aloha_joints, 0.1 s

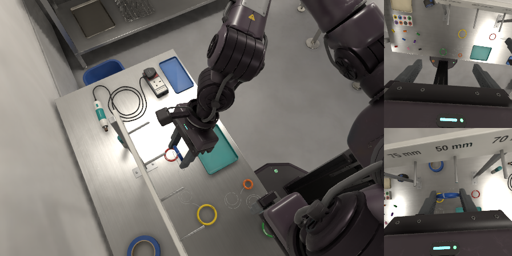R joints -23 112 30 126 -60 1 145, 486 -294 1213, 47 8 -88, -3 -99 -10, 49. L joints 143 -1 -111 78 -84 55 162, 442 -41 1370, 0 0 -100, 0 -100 0, 110. Torso joints 889. Camera 554 -114 1799, -20 -35 -92, -86 51 -1
[2.491, -0.014, -1.931, 1.370, -1.463, 0.968, 2.831, 1.00, -0.393, 1.958, 0.518, 2.205, -1.042, 0.014, 2.523, 0.44, 0.889]

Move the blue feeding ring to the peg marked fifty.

[2.491, -0.012, -1.932, 1.371, -1.463, 0.968, 2.830, 1.00, -0.388, 1.940, 0.497, 2.162, -1.043, 0.019, 2.465, 0.35, 0.889]
